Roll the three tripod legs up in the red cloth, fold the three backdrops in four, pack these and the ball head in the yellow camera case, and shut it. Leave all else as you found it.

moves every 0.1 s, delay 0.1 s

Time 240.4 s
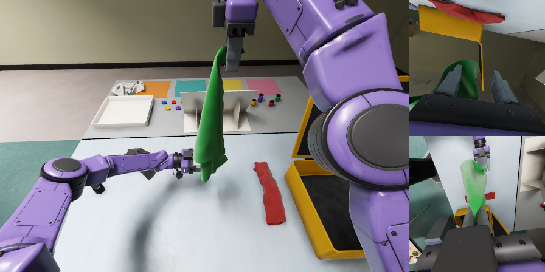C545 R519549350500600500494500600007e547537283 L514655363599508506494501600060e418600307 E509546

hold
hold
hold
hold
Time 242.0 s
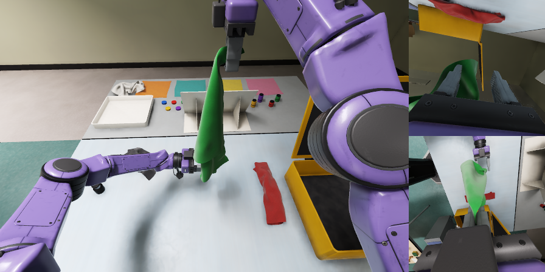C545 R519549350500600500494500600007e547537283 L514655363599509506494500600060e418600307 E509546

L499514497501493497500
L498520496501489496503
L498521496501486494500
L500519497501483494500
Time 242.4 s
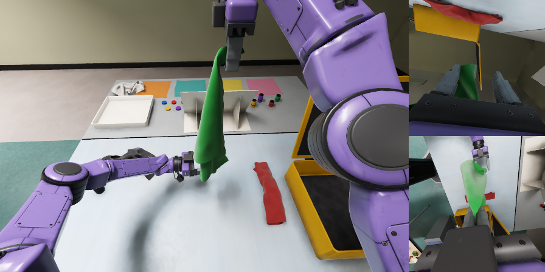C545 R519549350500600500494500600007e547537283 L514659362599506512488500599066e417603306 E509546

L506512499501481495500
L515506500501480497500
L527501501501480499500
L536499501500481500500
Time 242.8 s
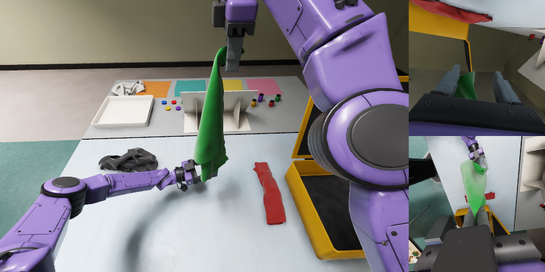C545 R519549350500600500494500600007e547537283 L516664362595500531469500595066e415612300 E509546

L537498500500482500500e514547469
L532497500500484500500e519561451
L518496503500485500500e518560445
Re502499500 L504491505500489501500e513542456
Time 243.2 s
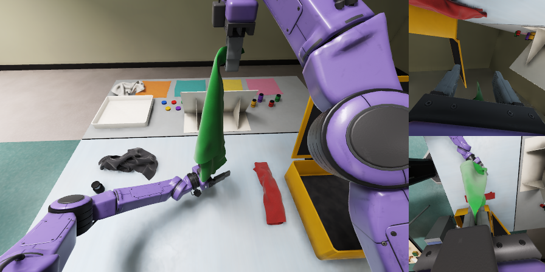C545 R519549350500600500494500600007e546537283 L527663362587499549451500587066e418625292 E509546

L497485505e504522472
Re504498500 L498477503
L499476501
L500479501
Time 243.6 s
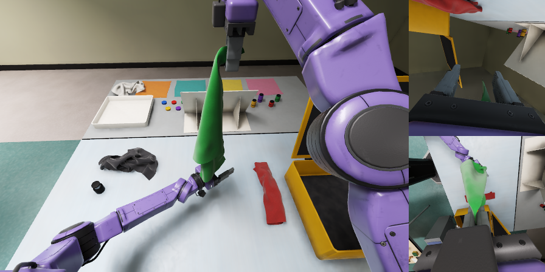C545 R519549350500600500494500600007e546537283 L528659363582500557443499582066e421635281 E509546

L500486500
hold
hold
hold
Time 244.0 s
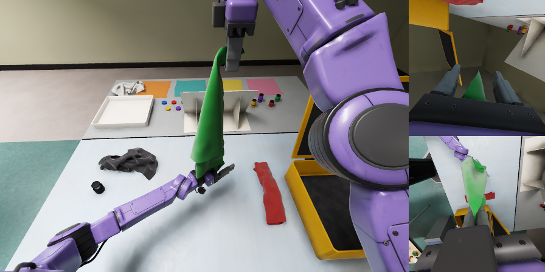C545 R519549350500600500494500600007e547537283 L528654363582500557443499582066e420635280 E509546

hold
hold
hold
hold
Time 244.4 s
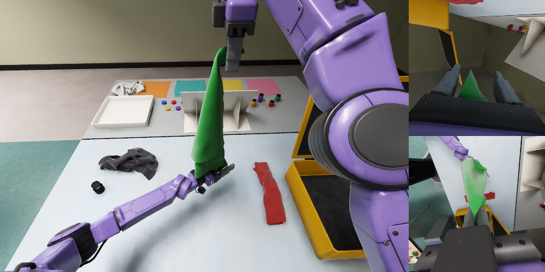C545 R519549350500600500494500600007e547537283 L528653363582500557443499582066e420635280 E509546

hold
hold
L500500499500499500489
hold
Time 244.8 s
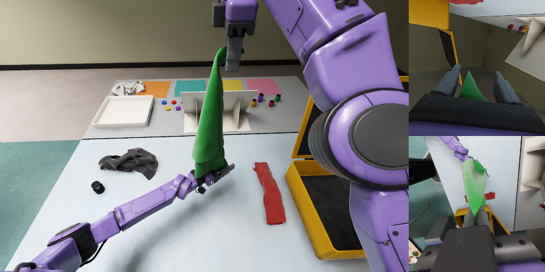C545 R519549350500600500494500600007e547537283 L528653363582500557443499582066e420635280 E509546

hold
L500499500500500500500
hold
L500500501500500500490
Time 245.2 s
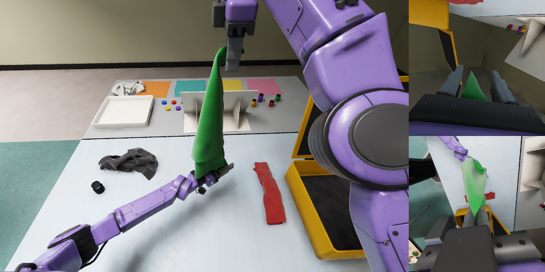C545 R519549350500600500494500600007e547537283 L528653363582500558442500582055e420635279 E509546

hold
L500500500500500500497
hold
L500499500500500500490
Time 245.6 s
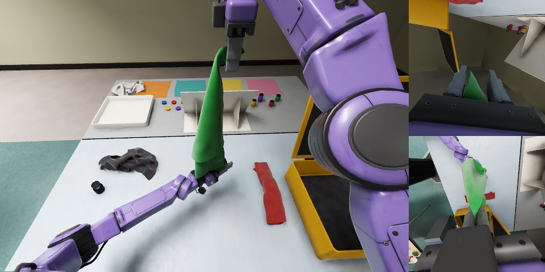C545 R519549350500600500494500600007e547537283 L528653363582500557443500582042e420635280 E509546

L500500500
L500500500500500500490
hold
L500500499500500500490
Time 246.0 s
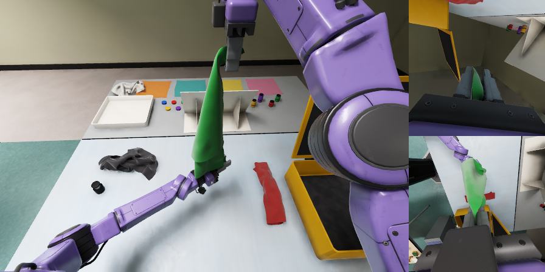C545 R519549350500600500494500600007e547537283 L528653363582500557443500582022e420635280 E509546

hold
L500500500500500500497
hold
L500500500500500500495
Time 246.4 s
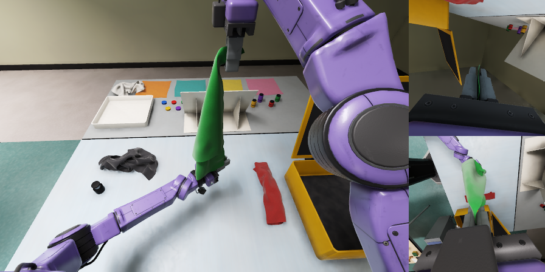C545 R519549350500600500494500600007e547537283 L528653363582500557443500582008e420635279 E509546

hold
hold
hold
hold
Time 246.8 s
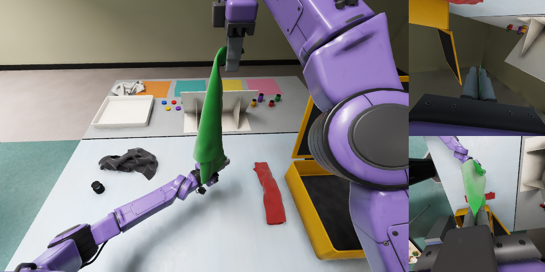C545 R519549350500600500494500600007e547537283 L528653363582500557443500582007e420635279 E509546

hold
hold
hold
hold
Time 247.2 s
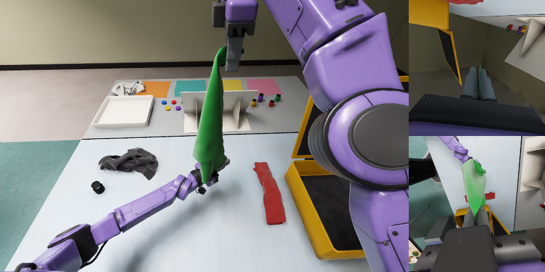C545 R519549350500600500494500600007e547537283 L528653363582500557443500582007e420635279 E509546

hold
hold
hold
L499500500500502501500
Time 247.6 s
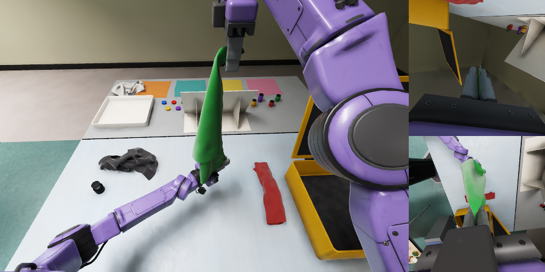C545 R519549350500600500494500600007e547537283 L528653363582500557443500582007e420635279 E509546

R501501500 L497500499499504501500e493492508
R501502500 L493500498499507503500
R501503500 L490500497498511505500
R502505499 L485499496498514507500
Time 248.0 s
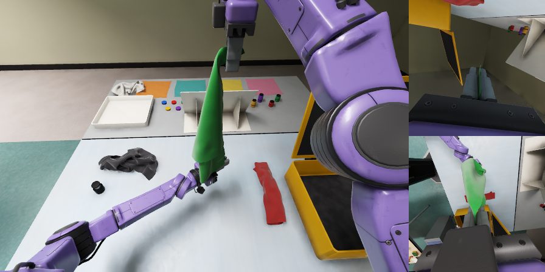C545 R519549350500600500494500600007e548537283 L528653363583501556444500583007e418633281 E509546

R503506499e519492499 L480498496497517508500
R504508500e520492498 L476498495496518509500
R504508500e518494498 L474497495496519510500
R504509499e518495500 L472497494496520510500
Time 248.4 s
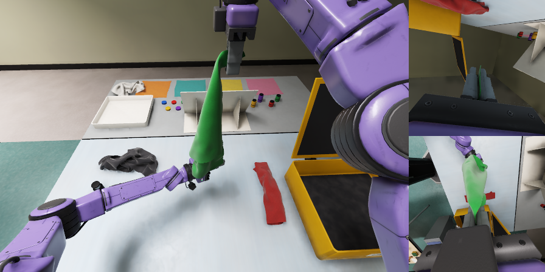C545 R520551350500600500494500600007e554534283 L522653361591509540460498592007e409618292 E509546

R505509499 L470496494496520510500
R505510500 L469495494496519510500
R505511500 L467494494496518511500
R506512500 L465494494497513514500
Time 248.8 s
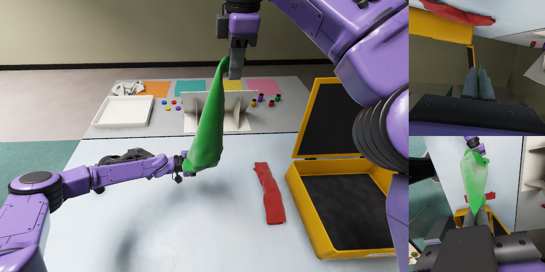C545 R521554350500600500494500600007e560533283 L513652359596520520480499598007e405600300 E509546

R506513500 L462493495497508517500
R507513500 L460491494498504520500
R507514500 L458489493498503521500
R508515500 L455487492498502521500
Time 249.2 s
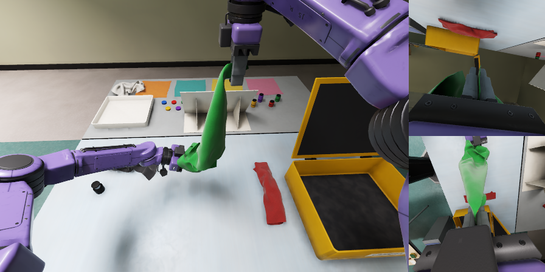C545 R523559350500600500494500600007e565533283 L501649358593537508491500600007e400586301 E509546

R509516500 L453485492498502521500
R510517500 L452483491498501521500
R510518501 L452481491498502522500
R510519501 L452480490498502522500
